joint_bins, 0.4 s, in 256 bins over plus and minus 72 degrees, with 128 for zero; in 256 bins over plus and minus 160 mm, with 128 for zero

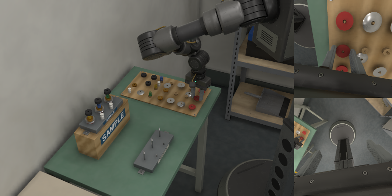R joints 132 15 -83 134 -70 40 -141, 305 -81 478, 0 0 -100, 0 -100 0, 110. L joints 48 59 -97 126 -65 -41 90, 262 339 24, 0 0 -100, 86 51 0, 33. Torso joints 896. Base. Camera -889 999 1125, 72 -26 -64, -37 -93 -5

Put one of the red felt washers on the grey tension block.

128 128 128 128 128 128 128 255 145 139 125 151 113 137 146 64 127 128 128 128
